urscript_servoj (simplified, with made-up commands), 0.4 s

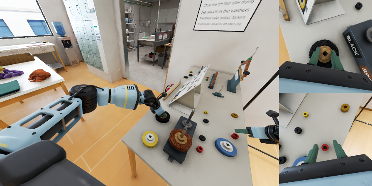R joints 104 52 -90 72 -93 43 -2, 689 -373 848, 53 22 -82, 37 -93 0, 48. L joints 107 24 -98 75 -99 41 5, 658 59 823, 38 -43 -82, -75 -66 0, 35. Torso joints 403. Base. Camera 195 35 1323, 73 32 -60, 40 -92 0
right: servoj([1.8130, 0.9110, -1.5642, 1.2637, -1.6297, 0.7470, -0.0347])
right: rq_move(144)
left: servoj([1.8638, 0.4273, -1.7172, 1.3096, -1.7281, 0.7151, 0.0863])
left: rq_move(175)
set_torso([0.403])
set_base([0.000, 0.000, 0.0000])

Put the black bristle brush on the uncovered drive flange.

left: servoj([1.9890, 0.4571, -1.6727, 1.4107, -1.6121, 0.8351, 0.0302])
left: rq_move(203)
